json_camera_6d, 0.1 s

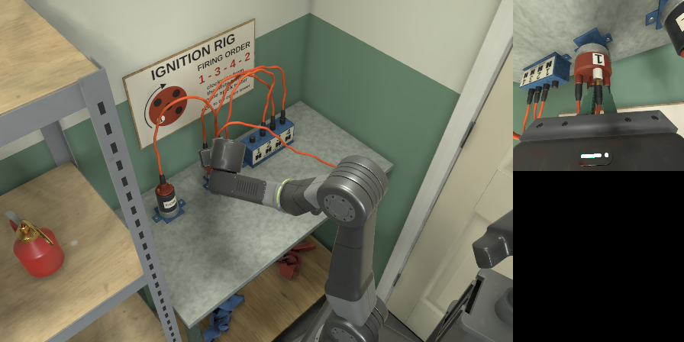R -116 -47 1307, -22 -4 98, -95 23 -20, 14. Camera 1099, 1 -67 -74
{"arm": {"position": [-0.116, -0.047, 1.307], "rotation": [0.217, 0.973, 0.084, -0.952, 0.230, -0.203], "gripper": 0.014}}

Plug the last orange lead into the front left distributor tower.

{"arm": {"position": [-0.117, -0.041, 1.313], "rotation": [0.218, 0.972, 0.087, -0.952, 0.231, -0.202], "gripper": 0.000}}
